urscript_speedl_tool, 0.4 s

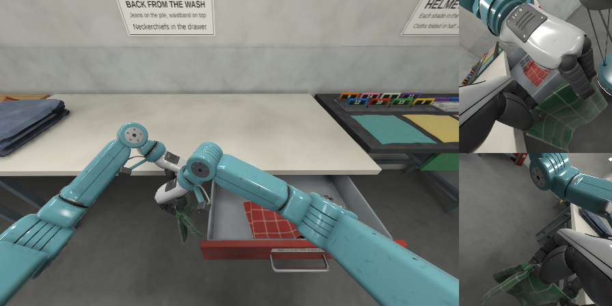R -157 446 236, 0 100 0, -100 0 0, 0, tips 9 42 122, 18 53 124, 3 57 125. L -156 446 330, 0 100 0, -100 0 1, 0, tips 15 -42 123, 16 -57 125, 4 -54 124. Base. Head 0 42. Camera 1266, 0 67 74, 100 0 0

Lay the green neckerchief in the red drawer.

speedl(in_tool([0.005, -0.021, 0.001, -0.10, -0.04, 0.42]), a=5) # right
rq_move(255) # right
set_thumb([0.000, 0.000, 0.000]) # right
set_index([0.000, 0.000, 0.000]) # right
set_middle([0.000, 0.000, 0.000]) # right
speedl(in_tool([0.003, -0.021, -0.002, -0.09, -0.02, 0.00]), a=5) # left
rq_move(255) # left
set_thumb([0.000, 0.000, 0.000]) # left
set_index([0.000, 0.000, 0.000]) # left
set_middle([0.000, 0.000, 0.000]) # left
set_base([0.000, 0.000, 0.000])
set_head([0.00, 0.00])
